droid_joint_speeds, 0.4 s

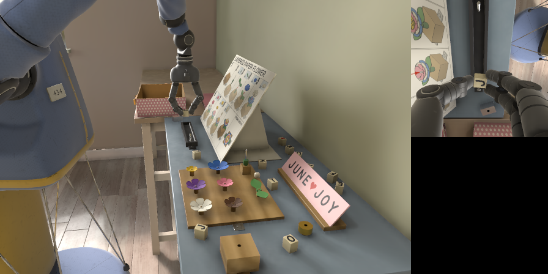R joints 131 -5 -111 114 -51 28 25, 506 237 886, 0 0 -100, -99 -11 0, 18, tips 0 -21 177, 15 20 178, -15 19 178. Torso joints 499. Camera 590 -907 1235, -1 93 -38, 100 1 0

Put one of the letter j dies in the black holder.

[-0.04, -0.07, -0.03, -0.04, 0.03, -0.04, -0.19, 0.98, 0.000, 0.000, 0.000, 0.000, 0.000, 0.000, 0.000, 0.000, 0.000, -0.001]
